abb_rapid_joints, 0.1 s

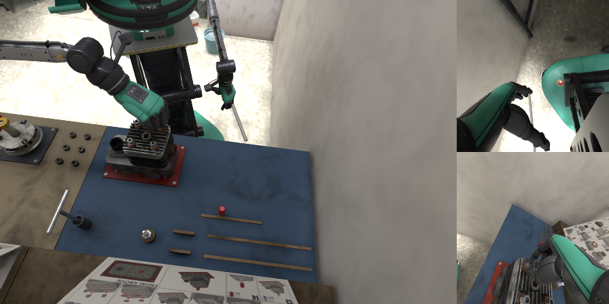R joints 92 59 -91 132 69 -52 29, 396 -53 976, 1 5 -100, 64 77 4, 1, tips 15 35 124, 16 58 125, 7 45 67, -10 41 59, -22 41 54. L joints -49 5 0 124 1 -75 34, 73 212 636, -60 -27 -76, -63 -43 65, 96, tips 15 12 123, 21 -106 124, 4 -106 125, -13 -107 122, -28 -104 102. Torso joints 268. Base. Camera 811 -29 1522, -44 20 -87, 31 95 6
T_ROB_R: MoveAbsJ [92.4,59.1,-90.9,131.8,69.4,-52.0,29.1], vmax, fine, tool0;
T_ROB_R: g_MoveTo 1.3;
T_ROB_R: Set_thumb [15.1,34.9,124.1];
T_ROB_R: Set_index [15.9,57.8,125.5];
T_ROB_R: Set_middle [6.7,44.7,66.8];
T_ROB_R: Set_ring [-9.9,41.2,58.9];
T_ROB_R: Set_little [-21.7,40.8,53.6];
T_ROB_L: MoveAbsJ [-48.7,4.9,0.0,124.1,0.5,-75.4,34.1], vmax, fine, tool0;
T_ROB_L: g_MoveTo 96.0;
T_ROB_L: Set_thumb [15.1,12.0,123.1];
T_ROB_L: Set_index [21.1,-105.7,124.2];
T_ROB_L: Set_middle [4.0,-106.2,125.3];
T_ROB_L: Set_ring [-12.6,-106.9,121.5];
T_ROB_L: Set_little [-28.1,-104.4,102.2];
Set_torso [268.0];
Set_base [0.0,0.0,0.0];

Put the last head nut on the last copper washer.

T_ROB_R: MoveAbsJ [91.9,59.0,-91.2,131.6,68.7,-51.6,29.0], vmax, fine, tool0;
T_ROB_R: g_MoveTo 0.0;
T_ROB_R: Set_thumb [16.0,41.1,122.3];
T_ROB_R: Set_index [16.6,52.6,124.1];
T_ROB_R: Set_middle [6.7,44.6,66.6];
T_ROB_R: Set_ring [-10.0,40.8,59.3];
T_ROB_R: Set_little [-21.3,40.9,53.7];
Set_base [0.1,0.0,0.0];
